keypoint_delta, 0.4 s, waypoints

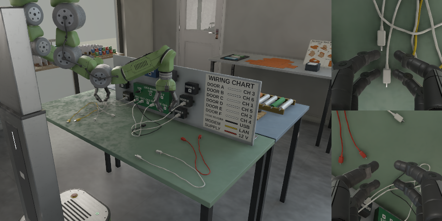R -1 479 1222, 0 100 1, -100 0 -8, 24, tips 18 -20 147, 18 20 147, -18 20 147, -18 -20 146. L -442 643 1800, 14 94 -31, -91 0 -41, 21, tips 19 19 147, 18 -18 147, -18 -18 146, -18 18 146. Base. Camera 665, 0 37 93, 100 0 0

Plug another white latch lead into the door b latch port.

R500500501501500499501500499t500499500i500501500m500500500r500500500 L501501499503501504493502500t500495500i500505500m500504500r500496500 B500499500
